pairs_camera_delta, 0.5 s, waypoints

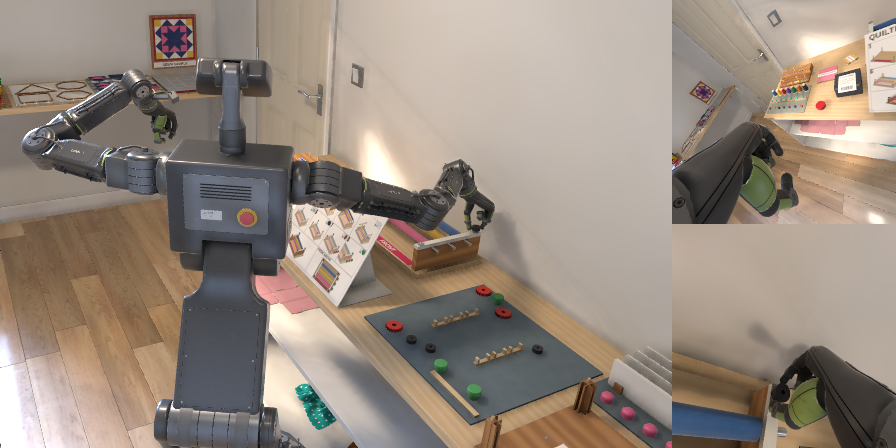R 450 6 2153, -5 90 43, 97 -6 24, 16, tips 16 25 125, 15 67 125, 7 45 69, -10 42 62, -21 40 56. L -504 -243 1995, -5 90 44, -31 40 -86, 16, tips 17 -26 107, 17 -69 108, 6 -44 74, -10 -40 66, -22 -39 60. Base. Camera 1857, 6 -90 -44

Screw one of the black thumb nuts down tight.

R: rotation rx=+0.2 ry=-0.4 rz=-0.3 grip=-13 thumb thumb_x=-17 thumb_y=+10 thumb_z=-1 index index_x=+15 index_y=-9 index_z=-1 middle middle_x=+0 middle_y=+0 middle_z=-1 ring ring_x=+0 ring_y=+0 ring_z=-1 little little_x=+0 little_y=+0 little_z=+0 | L: position x=+0 y=+0 z=+0 grip=+1 thumb thumb_x=+0 thumb_y=+0 thumb_z=+0 index index_x=+0 index_y=+0 index_z=+0 middle middle_x=+0 middle_y=+0 middle_z=+0 ring ring_x=+0 ring_y=+1 ring_z=-1 little little_x=+1 little_y=+0 little_z=+0 | base forward=+0 left=+0 turn_left=+0.0
